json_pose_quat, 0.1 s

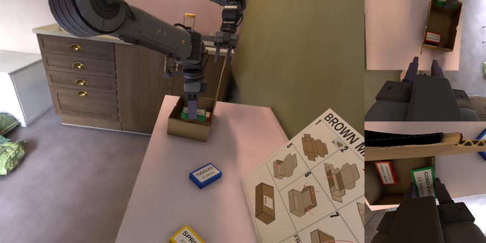R 237 -93 104, 13 1 -99, 8 -100 0, 50. L 309 184 213, -4 -47 -88, -100 4 3, 36. Base. Camera 281 -773 474, -10 85 -52, 98 17 10
{"right": {"position": [0.237, -0.093, 0.104], "rotation": [0.003, -0.997, -0.040, -0.067], "gripper": 0.050}, "left": {"position": [0.309, 0.184, 0.213], "rotation": [0.182, 0.676, -0.696, 0.158], "gripper": 0.036}, "base": [0.000, 0.000, 0.000]}

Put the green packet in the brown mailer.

{"right": {"position": [0.248, -0.060, 0.104], "rotation": [-0.003, -0.997, 0.017, -0.071], "gripper": 0.046}, "left": {"position": [0.309, 0.184, 0.214]}}
